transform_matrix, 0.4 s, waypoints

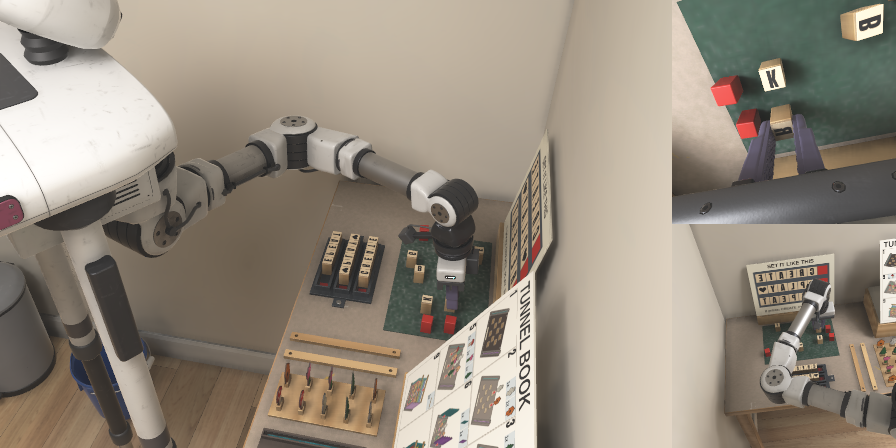R 675 -298 49, 7 -8 -99, 78 63 0, 19. Base. Camera -41 -838 966, 48 59 -65, 78 -63 0
matrix: -0.624 0.778 0.069 0.675 0.774 0.628 -0.080 -0.298 -0.106 0.004 -0.994 0.049; gripper: 0.019
base: 0.000 0.000 0.000

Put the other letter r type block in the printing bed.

matrix: -0.510 0.859 0.053 0.663 0.854 0.513 -0.085 -0.278 -0.101 0.002 -0.995 0.083; gripper: 0.013
